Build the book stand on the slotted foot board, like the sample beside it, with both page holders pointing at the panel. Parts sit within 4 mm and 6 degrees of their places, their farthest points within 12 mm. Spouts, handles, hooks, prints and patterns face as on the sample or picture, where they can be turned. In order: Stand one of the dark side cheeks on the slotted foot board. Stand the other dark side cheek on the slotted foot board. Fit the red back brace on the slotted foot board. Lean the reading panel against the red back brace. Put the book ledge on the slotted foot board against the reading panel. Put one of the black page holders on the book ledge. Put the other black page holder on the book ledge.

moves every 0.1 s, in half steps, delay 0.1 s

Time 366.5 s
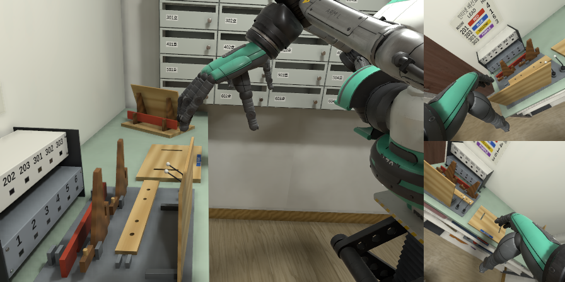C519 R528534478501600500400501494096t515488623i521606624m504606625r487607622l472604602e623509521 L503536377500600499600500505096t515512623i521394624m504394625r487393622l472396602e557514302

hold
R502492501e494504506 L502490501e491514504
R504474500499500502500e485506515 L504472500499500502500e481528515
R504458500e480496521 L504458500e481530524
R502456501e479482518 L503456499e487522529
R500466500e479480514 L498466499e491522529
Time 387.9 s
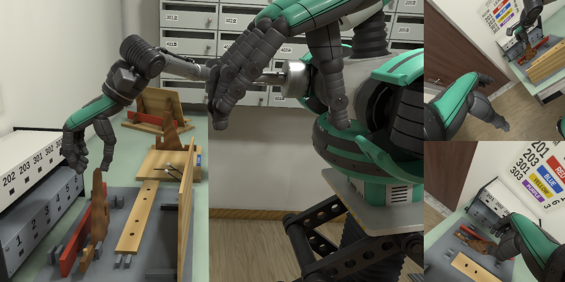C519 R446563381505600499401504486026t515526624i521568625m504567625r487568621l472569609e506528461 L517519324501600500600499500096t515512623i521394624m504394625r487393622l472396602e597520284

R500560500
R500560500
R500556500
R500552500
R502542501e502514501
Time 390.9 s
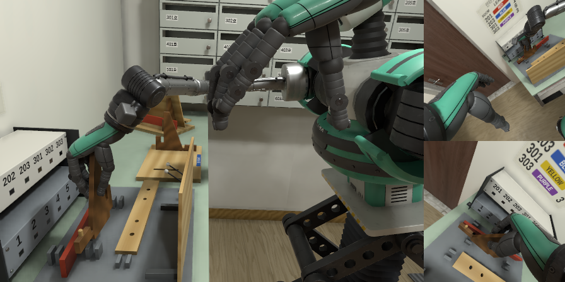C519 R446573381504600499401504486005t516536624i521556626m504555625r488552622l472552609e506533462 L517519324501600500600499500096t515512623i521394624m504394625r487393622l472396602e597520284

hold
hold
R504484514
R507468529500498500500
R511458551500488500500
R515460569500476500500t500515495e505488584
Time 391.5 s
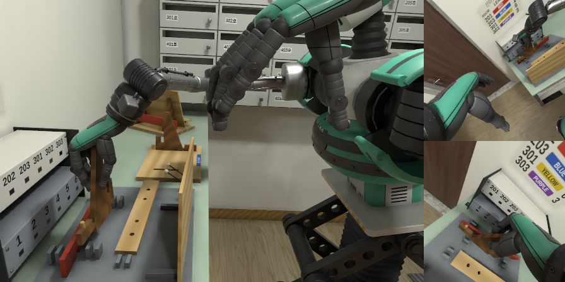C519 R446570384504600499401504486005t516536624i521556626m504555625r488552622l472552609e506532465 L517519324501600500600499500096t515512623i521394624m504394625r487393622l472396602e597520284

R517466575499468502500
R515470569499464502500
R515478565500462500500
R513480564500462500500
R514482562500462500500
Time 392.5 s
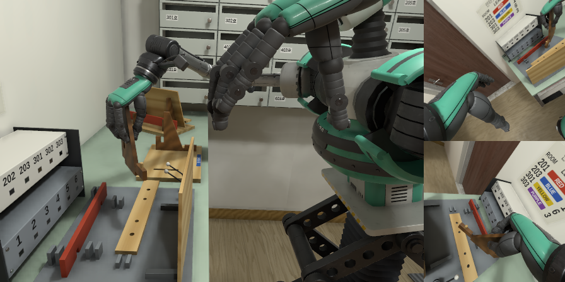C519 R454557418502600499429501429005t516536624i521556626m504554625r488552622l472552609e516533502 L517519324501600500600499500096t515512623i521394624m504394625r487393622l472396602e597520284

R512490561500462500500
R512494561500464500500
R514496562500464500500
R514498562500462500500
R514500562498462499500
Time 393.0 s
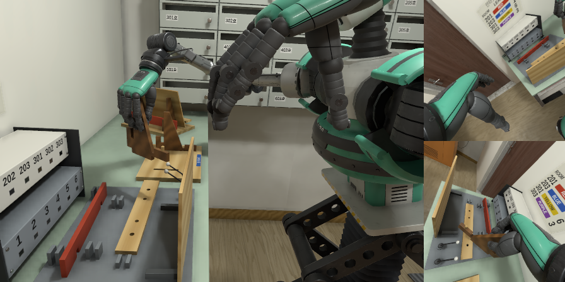C519 R458555437501600500460500408005t516535624i521556626m504554625r488552622l472552609e524534513 L517519324501600500600499500096t515512623i521394624m504394625r487393622l472396602e597520284

R514504562498462499500
R513506564500462500500
R514510562501462498500
R514516562501462498500
R513522564500464500500e511500513
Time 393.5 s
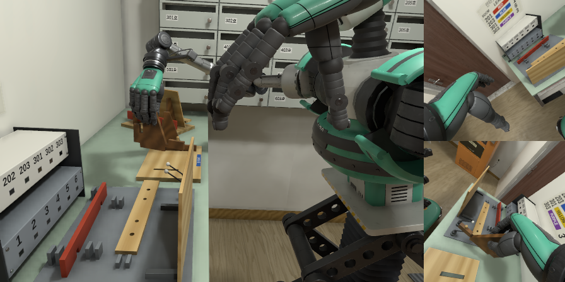C519 R461557452502600499491499400005t516535624i521556626m504554625r488552622l472552609e527536516 L517519324501600500600499500096t515512623i521394624m504394625r487393622l472396602e597520284

R513536568500466500500e515502515
R514550571500470500500
R513570559500480500500
R510580544501490498500
R505570525501496498500
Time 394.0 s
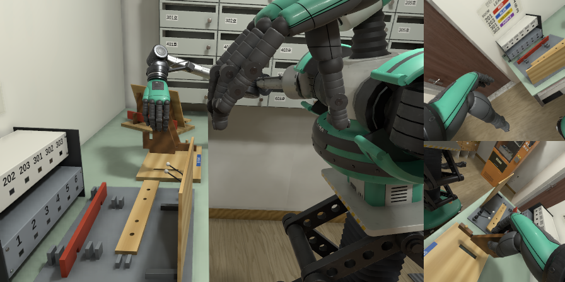C519 R464568469501600498519498402005t516535624i521556626m504554625r488552622l472552609e531538520 L517519324501600500600499500096t515512623i521394624m504394625r487393622l472396602e597520284

R501550510
R501526503
hold
R500498500
hold
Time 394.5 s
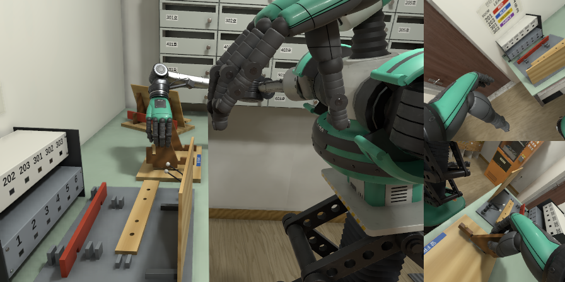C519 R465580473502600499520498402005t516535624i521556626m504554625r488552622l472552609e533542521 L517519324501600500600499500096t515512623i521394624m504394625r487393622l472396602e597520284

Rt498515495
hold
hold
R501498498
hold
R500498500
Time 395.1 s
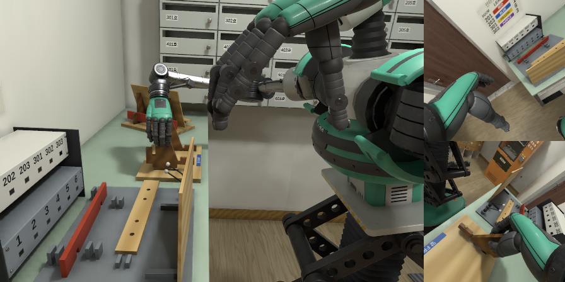C519 R465580473502600499520498402005t515535624i521556626m504554625r488552622l472552609e533542521 L517519324501600500600499500096t515512623i521394624m504394625r487393622l472396602e597520284

hold
R500498500
R502502501
R504508500
R506510501
R504510502
R500508500
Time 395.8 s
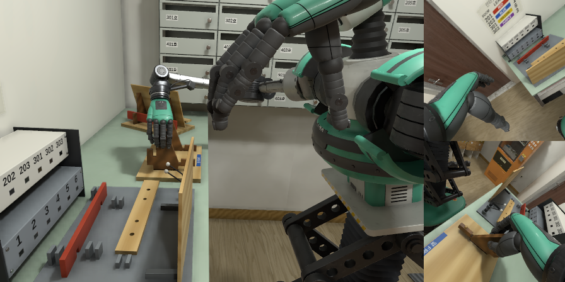C519 R466582473502600499520498402005t515535624i521556626m504554625r488552622l472552609e534543521 L517519324501600500600499500096t515512623i521394624m504394625r487393622l472396602e597520284

R500510500
R500508500
hold
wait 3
R500506500502502501500t500524491i499485494m500494498r500496498
R500514500t502534483i499479490m500491496r501494497
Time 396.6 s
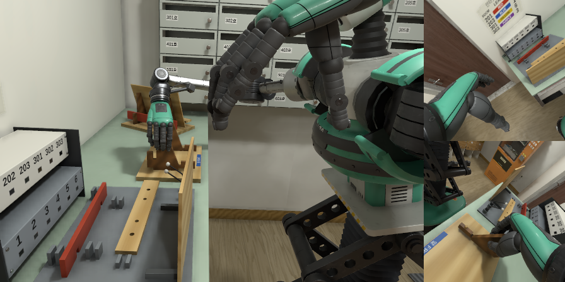C519 R466583473502600499520498402005t515535624i521556626m504554625r488552622l472552609e534543521 L517519324501600500600499500096t515512623i521394624m504394625r487393622l472396602e597520284

R502518501t502534483
R500518500t502535482i499477489m501490495l501498500
R500518500i501476489
R500522500500502500500i500477489
R502524501i498479490m501491496r500495498
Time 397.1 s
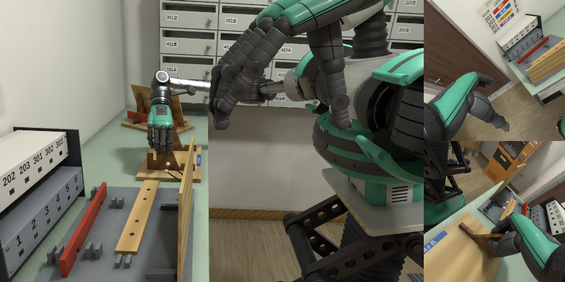C519 R466586473501600499520499402003t516536624i521556626m504554625r488551621l473550610e535544521 L517519324501600500600499500096t515512623i521394624m504394625r487393622l472396602e597520284

Rt504536481i499478490m501490495r500496498
hold
hold
R500512500500500500500t502519493i500489496m500495498r501497499
R500504500t500499500i501500500m500499500r500499500
R500502500500502500500i501501500m500501500r500501500l500501500
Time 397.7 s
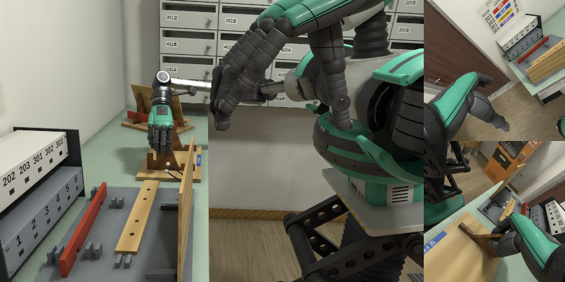C519 R466586473500600499519499402004t516536624i519556626m504554625r487551622l473550609e535544522 L517519324501600500600499500096t515512623i521394624m504394625r487393622l472396602e597520284

Rt500499500i501502500m500502500r500502500l500502500e504492505
Rt500499500i500502500m500503500r500503500l500503500
R500498500t500498500i500503500m500503500r500503500l500504500
R500484500500500500500t500493500i500508500m500509500r500508499l500511500
R500468500t499492500i500509500m500510500r500513500l500515500
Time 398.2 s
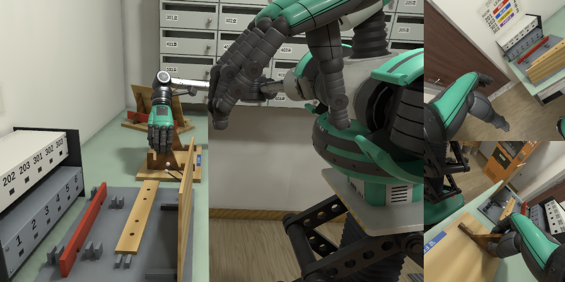C519 R466586473500600499518499402010t516533624i520559626m504557625r487554622l473553609e536543522 L517519324501600500600499500096t515512623i521394624m504394625r487393622l472396602e597520284

R500452500t499495500r500512500l500510500
R501438498l500508500
R501426498i501500500
R500420500
R500432500
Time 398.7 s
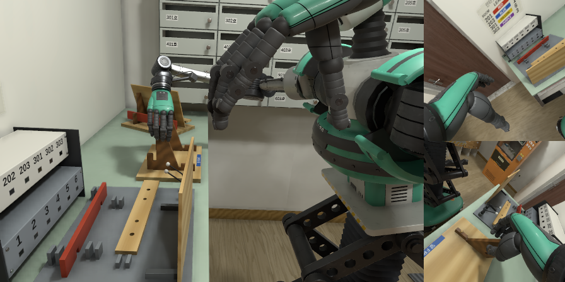C519 R466572472500600499518499402026t515526624i521568626m504567625r487568621l473569609e534540522 L517519324501600500600499500096t515512623i521394624m504394625r487393622l472396602e597520284

R502450501
R502474501
R500492500
hold
hold
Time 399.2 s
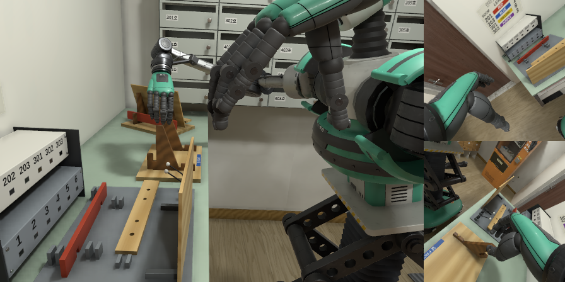C519 R466561473500600499518499402026t515526624i521567626m504567625r487568621l473570609e533536522 L517519324501600500600499500096t515512623i521394624m504394625r487393622l472396602e597520284

hold
hold
R495490484500502500500t500501500r501499500l500499500
R488484464500506500500
R480490444500516500500t500501500e481494485
R476500430500528500500e483496486
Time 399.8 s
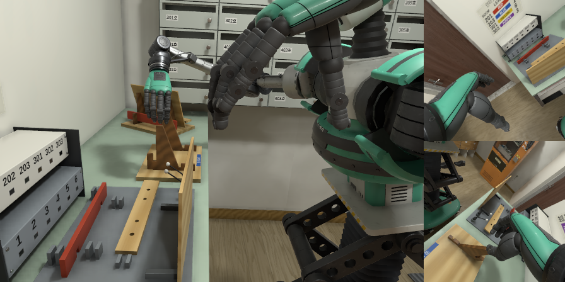C519 R464559468500600499515499401026t515527624i521567626m504567625r488567621l473569609e531536520 L517519324501600500600499500096t515512623i521394624m504394625r487393622l472396602e597520284

R475506428500534500500
R476508430499536502500
R476512435499538502500m500499500
R478514436500538500500
R478516436500538500500
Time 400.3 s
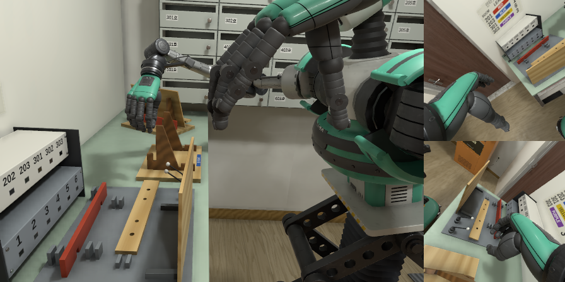C519 R458561449500600499483499401025t515527624i521567626m504566625r488567621l473569609e526537516 L517519324501600500600499500096t515512623i521394624m504394625r487393622l472396602e597520284

R478516436501538503500
R479516439499538502500
R480516437499538502500e481498476
R478518436500538500500e478496473
R478518436500538500500
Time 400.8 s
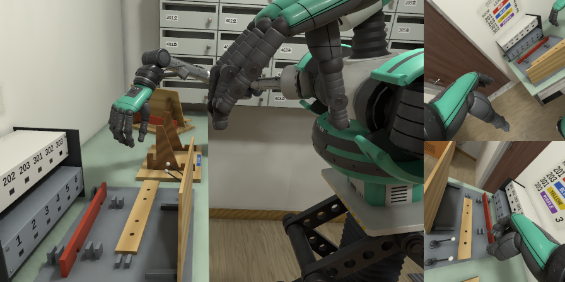C519 R451566430500600500447500415025t515527624i521567626m504566625r488567621l473569609e520537508 L517519324501600499600499500096t515512623i521394624m504394625r487393622l472396602e597520284

R478520436500538500500
R477518438501538503500
R480520437501538503500
R480522437499538502500
R478524436500538500500
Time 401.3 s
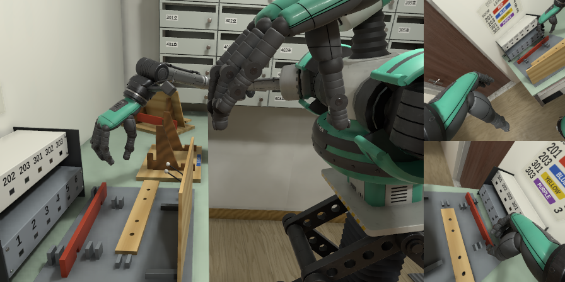C519 R446571415500600500423500436025t515527624i521567626m504566625r488567621l473569609e515538499 L517519324501600499600499500096t515512623i521394624m504394625r487393622l472396602e597520284

R478526436500538500500
R478526436499538502500
R476528435499538502500e480498423
R476536430502534501500
R476540430502528501500
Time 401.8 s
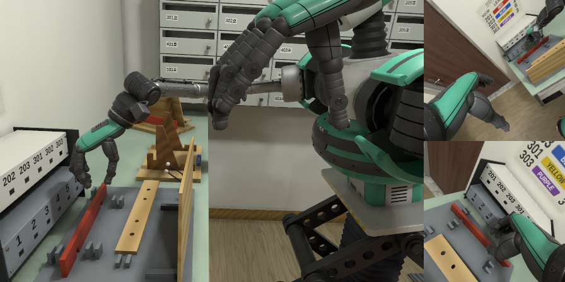C519 R439579397501600499406500466025t515527624i521567626m504566625r488567621l473569609e508539480 L517519324501600499600499500096t515512623i521394624m504394625r487393622l472396602e597520284

R482542445500516500500
R489536465499506502500
R494520486499502502500
R499506497
hold
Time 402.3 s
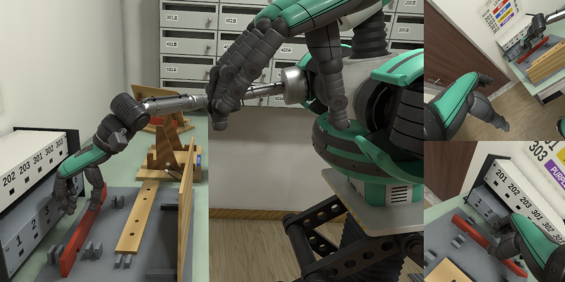C519 R436587387500600500403500476025t515527624i521567626m504566625r488567621l473569609e507541464 L517519324501600500600499500096t515512623i521394624m504394625r487393622l472396602e597520284

hold
hold
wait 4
R499514502
R497528501
R498538499
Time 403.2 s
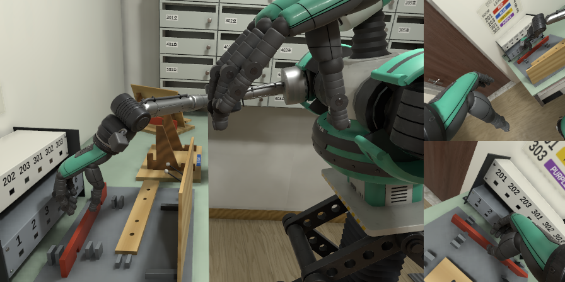C519 R436588387500600500403500476025t515527624i521567626m504566625r488567621l473569609e507541464 L517519324501600500600499500096t515512623i521394624m504394625r487393622l472396602e597520284

R498540499
R500536500
R500526500
R501514498
hold
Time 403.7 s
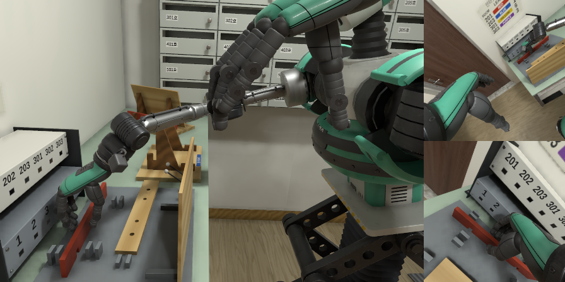C519 R435598387500600500403500476025t515527624i521567626m504566625r488567621l473569609e509546463 L517519324501600500600499500096t515512623i521394624m504394625r487393622l472396602e597520284

hold
Rt500503500i500495499m500497500r500498500l500497500
Rt500505500i500493499m500495500r500496500l500495500
Rt500505500i500494500m500495500r500496500l500495500
Rt500504500i500496500m500495500r500496500l500494500
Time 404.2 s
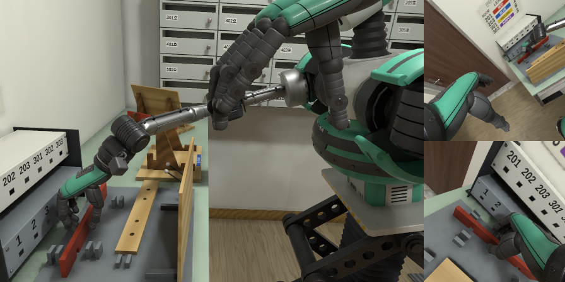C519 R435598387500600500403500476015t515531624i521561625m504562625r488564621l473564609e509546463 L517519324501600500600499500096t515512623i521394624m504394625r487393622l472396602e597520284

Rt500504500i500496500m500495500r500496500l500494500
Rt500504500i500495500m500495500r500496500l500494500
Rt500505500i500495500m500495500r500496500l500494500
Rt500500499i499500500m500495500r500496500l500494500
Rm500495500r500496500
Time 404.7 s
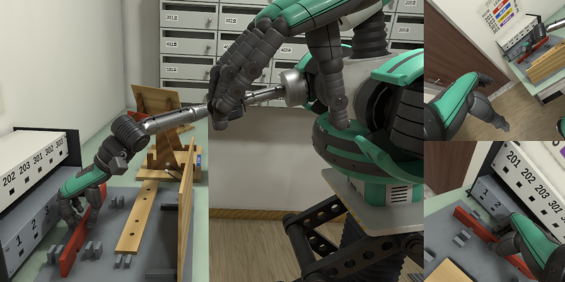C519 R435598387500600499403500476007t515534625i521557626m504555626r488558621l472555610e509546463 L517519324501600500600499500096t515512623i521394624m504394625r487393622l472396602e597520284

Rt501510497i499494498m500499499r500492500l500497500
Rt502519495i500490497m500498498
Rt502523492i500489496m501497497
R500498500m501495497r500497499
R500490500i499488495r500496498
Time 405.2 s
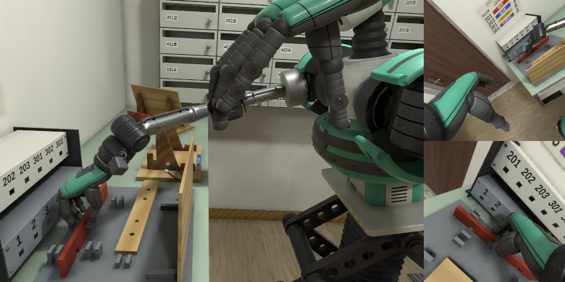C519 R435598387500600500403500476005t516536624i521557626m504555625r487552622l472552610e509546463 L517519324501600500600499500096t515512623i521394624m504394625r487393622l472396602e597520284

R500478500
R502464501t501520493i499487495e494480506
R502458501e494476503
R500458500e495478502
R500464500
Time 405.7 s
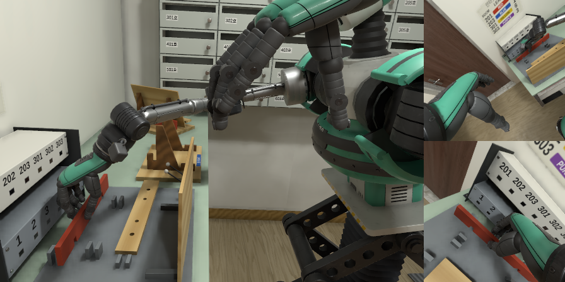C519 R435591387500600500403500476005t516536624i521557626m505555625r487552622l472552610e508542464 L517519324501600500600499500096t515512623i521394624m504394625r487393622l472396602e597520284

R500478500
hold
hold
R502478501
R502456505
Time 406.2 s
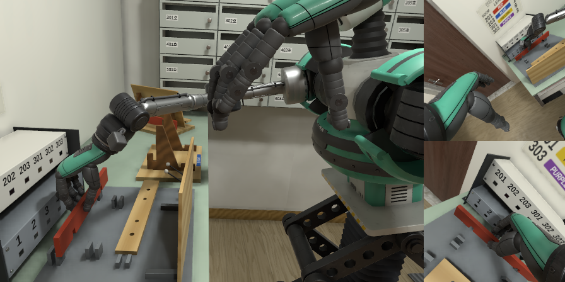C519 R435587387500600500403500476005t516536624i521556626m505555625r487552622l472552610e507540464 L517519324501600500600499500096t515512623i521394624m504394625r487393622l472396602e597520284

R497430519
R493418535
R489416553
R488422569
R488434582e503470558
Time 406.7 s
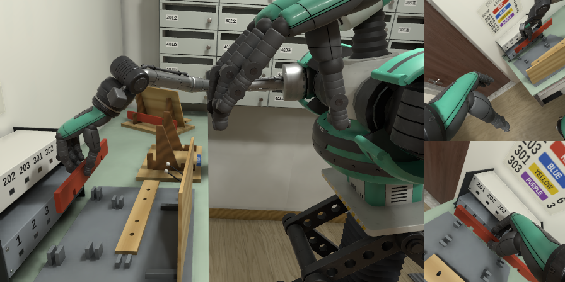C519 R434568396500600500403500476005t516536624i521556626m505555625r487552622l472552610e506534470 L517519324501600500600499500096t515512623i521394624m504394625r487393622l472396602e597520284

R488446589501502498500t500520492r501496498
R489456596
R493466601
R499476604
R505482605500502500500e527498576
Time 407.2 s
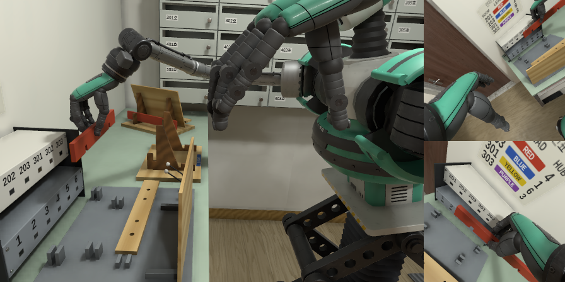C519 R431555424500600500403500476005t516536624i521557626m505555625r487551622l472552610e510529490 L517519324501600500600499500096t515512623i521394624m504394625r487393622l472396602e597520284

R512490604e533500577
R519494603e541504576
R525500602502500501500e546508575
R530508600502502501500e552508573
R536514599
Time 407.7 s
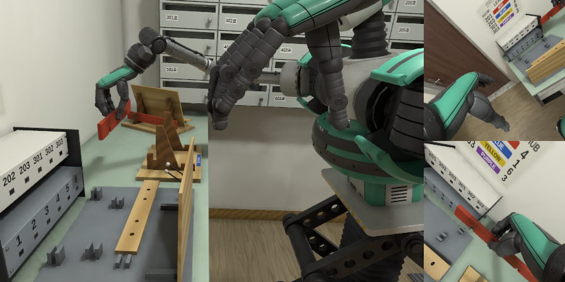C519 R436554449499600500403499477005t516536624i521557626m505555625r487551622l472552610e518530507 L517519324501600500600499500096t515512623i521394624m504394625r487393622l472396602e597520284

R539518596
R542526595
R544534592500502500500
R545544585
R542552577
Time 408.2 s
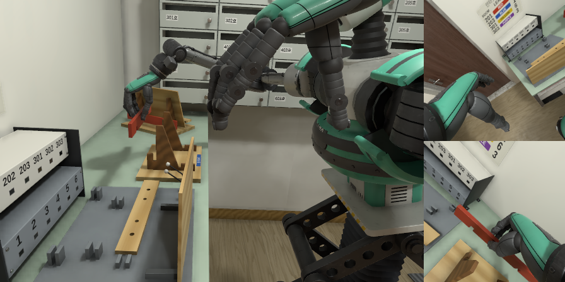C519 R446561474499600500402499479005t516536624i521557626m505555625r487551622l472552610e536533525 L517519324501600500600499500096t515512623i521394624m504394625r487393622l472396602e597520284

R537564566
R529572552
R517564532
R509548514
R503524504
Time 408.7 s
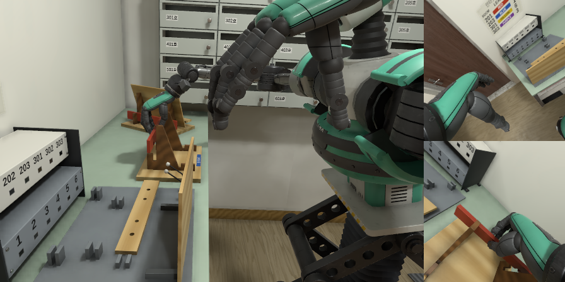C519 R454579488499600500402499479005t516536624i521557626m505555625r487551622l472552610e553535534 L517519324501600500600499500096t515512623i521394624m504394625r487393622l472396602e597520284

hold
R500498500
Rt499519493i499486495r501495498
R501500498
R505506498499500502500
R511512497
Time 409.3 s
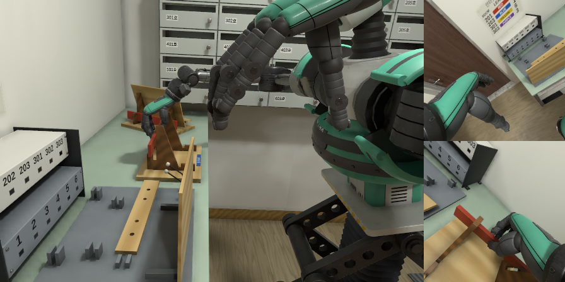C519 R454580488499600500402499479005t516536624i522556626m505554625r487551622l472552610e553535534 L517519324501600500600499500096t515512623i521394624m504394625r487393622l472396602e597520284

R508508498499500502500
R503502499
Rm500496498
hold
hold
R500500500
